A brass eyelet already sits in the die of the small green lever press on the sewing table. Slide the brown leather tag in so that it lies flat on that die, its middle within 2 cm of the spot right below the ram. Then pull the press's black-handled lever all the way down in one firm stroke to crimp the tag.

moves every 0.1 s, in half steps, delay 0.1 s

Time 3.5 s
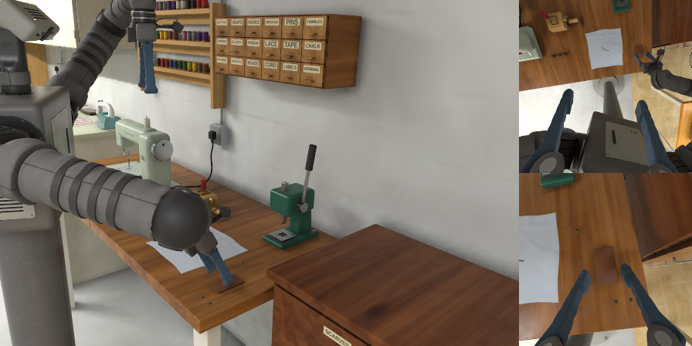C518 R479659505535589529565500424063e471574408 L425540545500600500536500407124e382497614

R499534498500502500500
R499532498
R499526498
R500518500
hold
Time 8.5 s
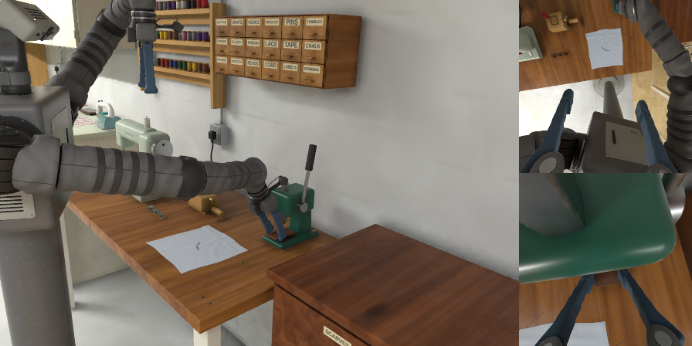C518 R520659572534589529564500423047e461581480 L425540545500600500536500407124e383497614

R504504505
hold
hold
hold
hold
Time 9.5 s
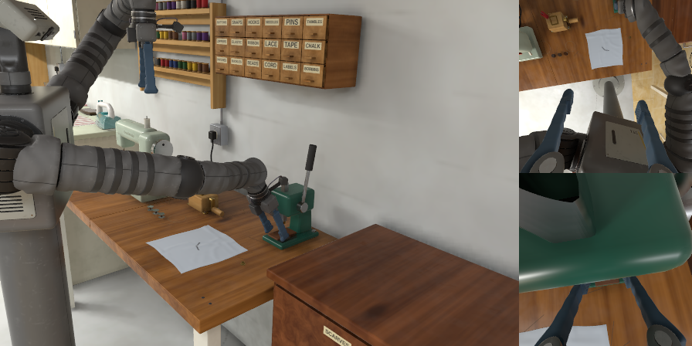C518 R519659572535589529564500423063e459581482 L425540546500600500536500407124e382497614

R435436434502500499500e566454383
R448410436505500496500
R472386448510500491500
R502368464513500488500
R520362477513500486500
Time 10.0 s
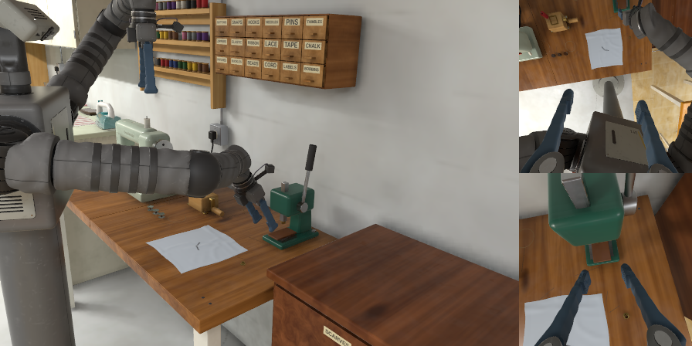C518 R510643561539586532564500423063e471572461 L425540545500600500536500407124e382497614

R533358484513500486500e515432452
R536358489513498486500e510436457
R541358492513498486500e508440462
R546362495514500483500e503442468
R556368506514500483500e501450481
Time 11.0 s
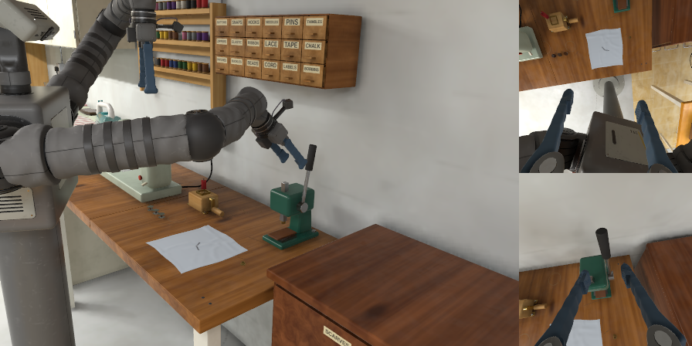C518 R532592564554571545565500424063e474550453 L425540545500600500536500407124e382497614

R574482553
R554492540
R533498526
R522500517
R511500509
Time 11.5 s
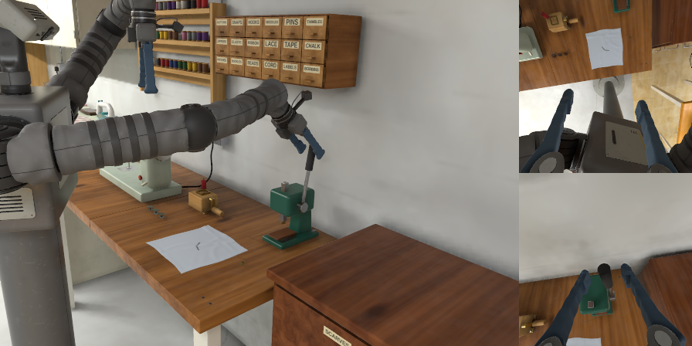C518 R545589573554571546565500424063e468550471 L425540545500600500536500407124e383497614

hold
hold
R500500500500500500460
R500500500500500500460
R500500500500500500460
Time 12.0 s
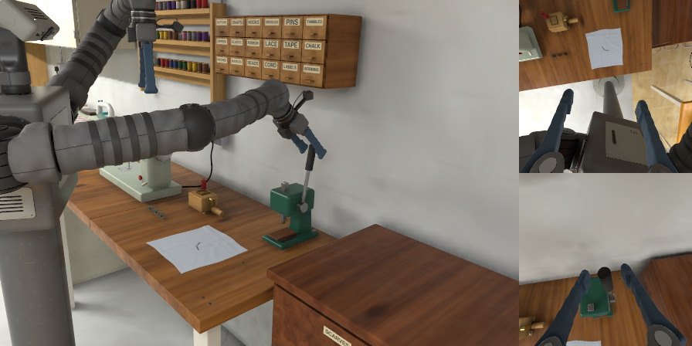C518 R546589574554571546565500424063e467550473 L425540545500600500536500407124e382497614

hold
R500500500500500500460
R500500500500500500464
hold
hold
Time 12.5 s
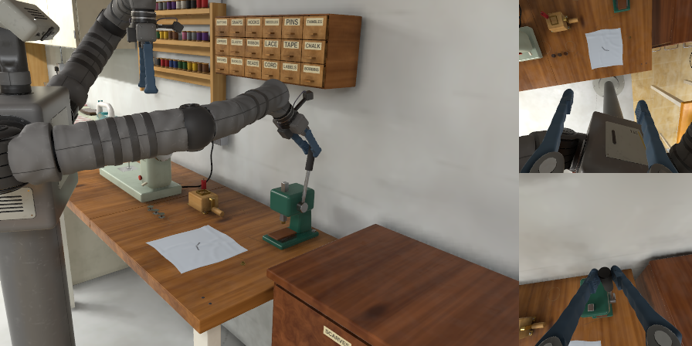C518 R546589574554571546565500424023e467550473 L425540545500600500536500407124e382497614

hold
hold
R483496484
R463494467500502500500
R436498444
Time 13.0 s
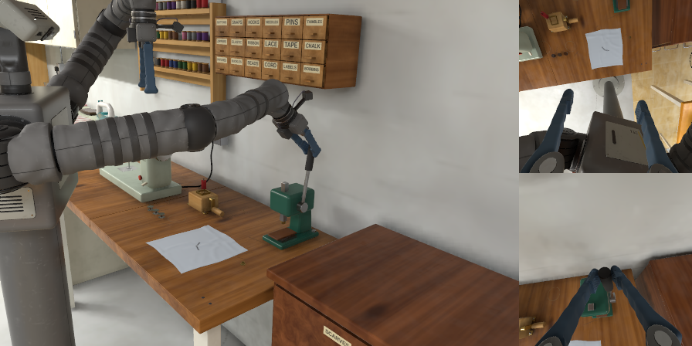C518 R545588573555570546564500423022e467550472 L426541546500600500536500407124e382497614

R416506429499502502500
R405522418e531490380
R400538417
R403554418497498505500
R409568425495498506500
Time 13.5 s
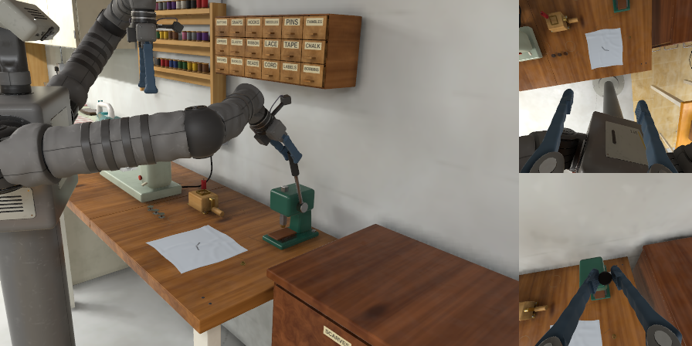C518 R528591559556569545563500422023e474547450 L425540545500600500536500407124e382497614

R420578434
R434582445
R445580456
R459576466
R469568474e502538479
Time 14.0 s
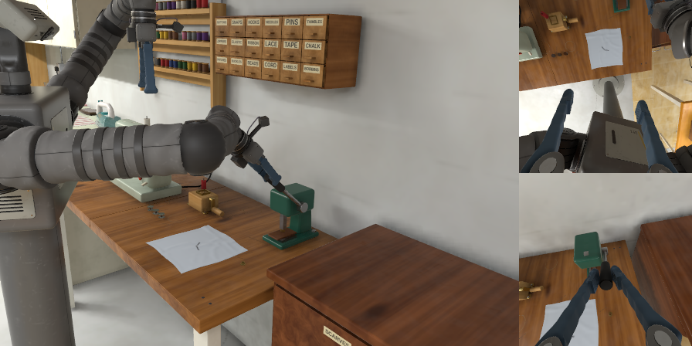C518 R513605547555571545563500423023e476551435 L425540545500600500536500407124e382497614

R478560482
R481554487
R484550488
R489542491
R489540493495500506500
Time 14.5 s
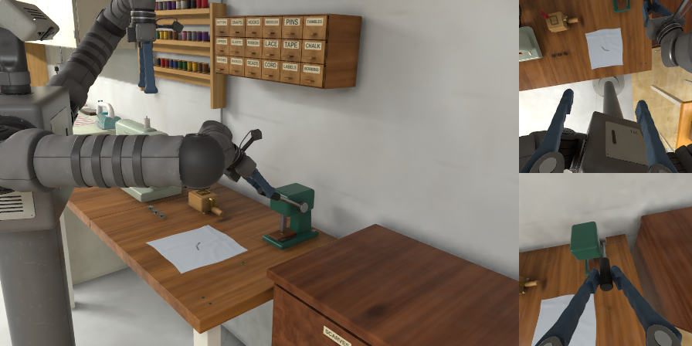C518 R510612544556569546564500423022e476556431 L425540545500600500536500407124e382497614

R489542493
hold
hold
R501512502
R512484511
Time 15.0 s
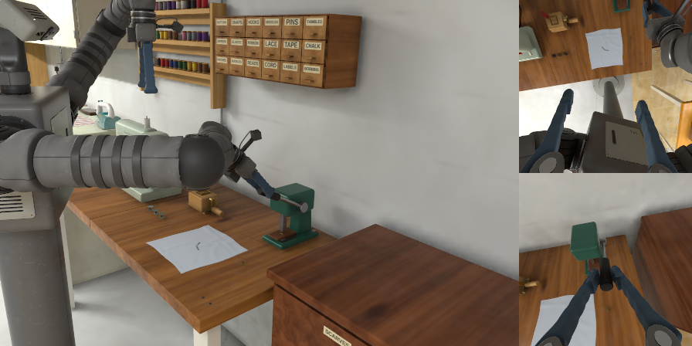C518 R510612544556569546564500423022e476557431 L425540545500600500536500407124e382497614

R528454525
R547424540499500502500
R564412554
R577414565
R586426573501500498500
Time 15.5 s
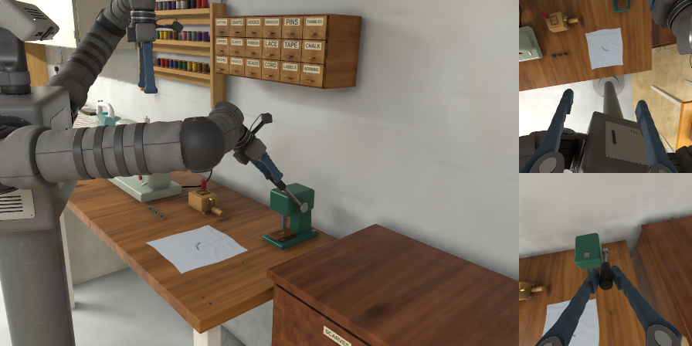C518 R517600549553572544564500423023e475550436 L425540545500600500536500407124e383497614

R594436579e488490593
R594454579
R594468579
R584482571
R572492562
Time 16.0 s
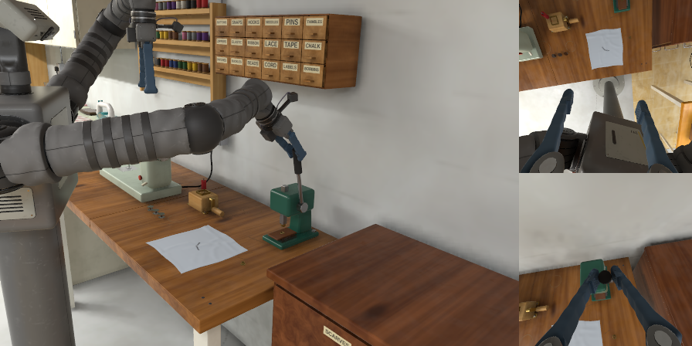C518 R535589565553572545564500423023e473547455 L425540545500600500536500407124e382497614

R558498548
R541502534503500495527
R525502520
R514500511501500498500
hold
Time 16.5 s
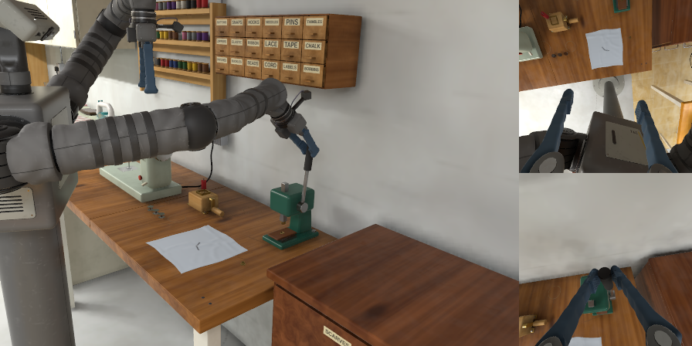C518 R544588573554571545564500423022e468549470 L425540545500600500536500407124e382497614

hold
hold
R498500499500500500540
R486498489500500500540
R470496476500500500540
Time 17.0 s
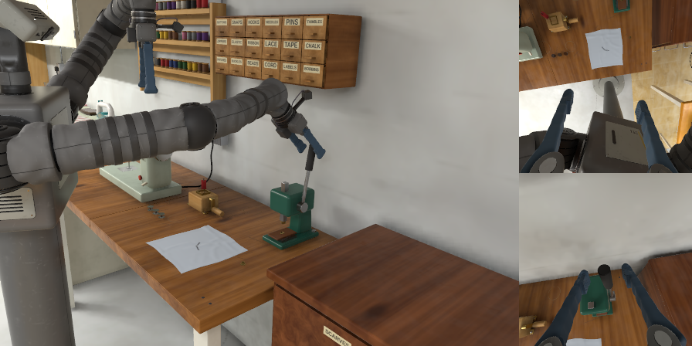C518 R544588573554571545564500423079e467549472 L425540545500600500536500407124e382497614

R447494453500500500534
R425492437e532480390
R411492424500500500500e528478383
R408492423
R419494432
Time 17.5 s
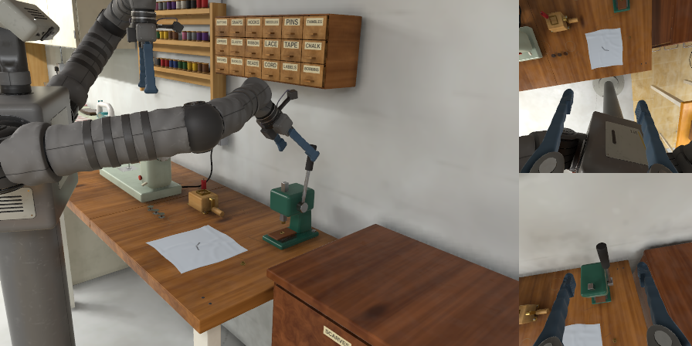C518 R532587562555570545564500423124e473546455 L425540545500600500536500407124e382497614

R437494448
R459498468
hold
R492500494
hold
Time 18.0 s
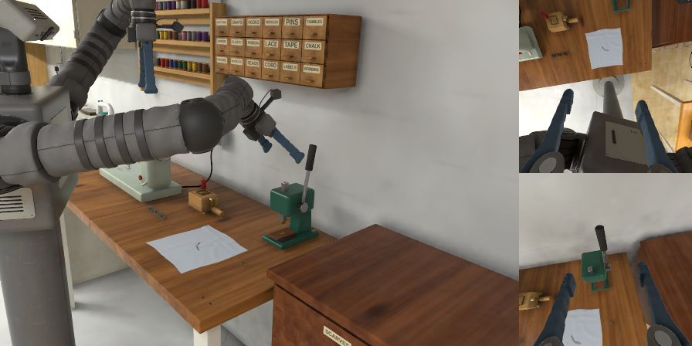C518 R522586554555570545564500423124e474543442 L425540545500600500536500407124e382497614

hold
hold
hold
hold
hold
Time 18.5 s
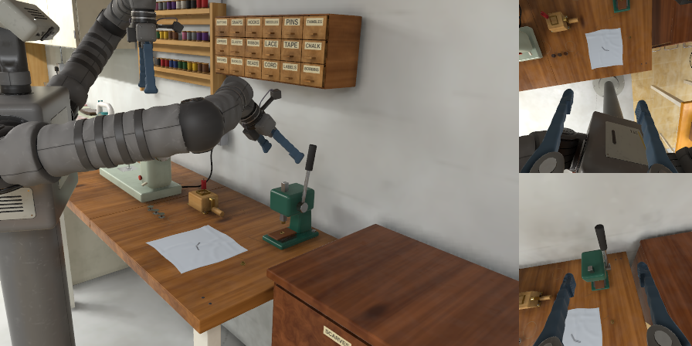C518 R522586554555571545564500423124e474542442 L425540545500600500536500407124e382497614

hold
hold
hold
hold
hold
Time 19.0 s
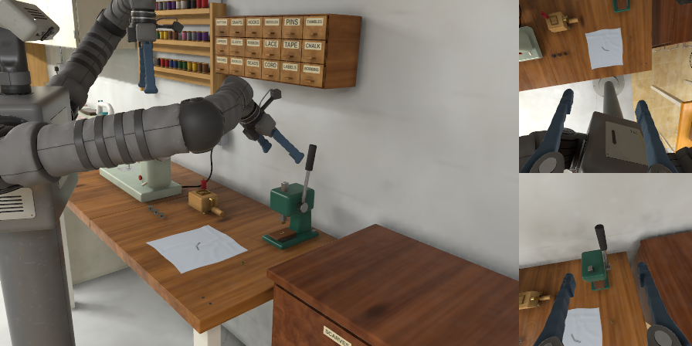C518 R522586554555571545564500423124e474542442 L425540545500600500536500407124e382497614

hold
hold
hold
hold
hold
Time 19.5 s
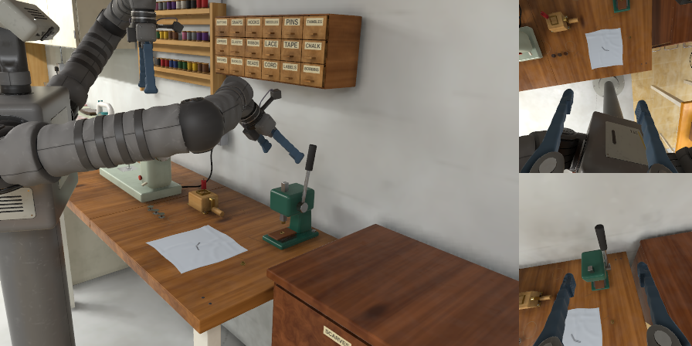C518 R522586554554571545564500423124e474542442 L425540545500600500536500407124e382497614

done
